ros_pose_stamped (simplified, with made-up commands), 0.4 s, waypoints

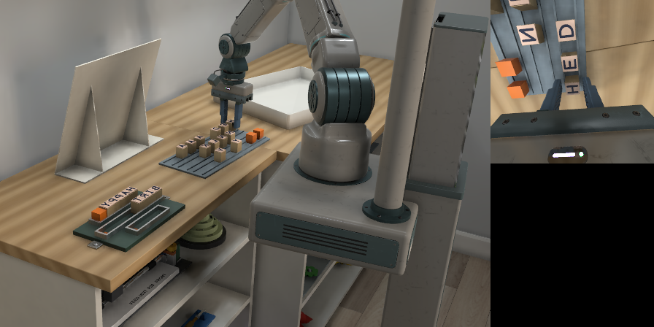R 444 -413 835, 0 0 -100, 98 -20 0, 34. Base. Camera -176 1294 1505, 29 -87 -40, -94 -34 5
pose: {position: {x: 0.4440, y: -0.4127, z: 0.8345}, orientation: {x: -0.774, y: -0.633, z: -0.002, w: 0.001}}
gripper: {position: 0.0339}
base: {forward: 0.0000, left: 0.0000, turn_left: 0.000}

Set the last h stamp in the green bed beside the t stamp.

pose: {position: {x: 0.4438, y: -0.4127, z: 0.8359}, orientation: {x: -0.775, y: -0.632, z: -0.001, w: 0.000}}
gripper: {position: 0.0129}
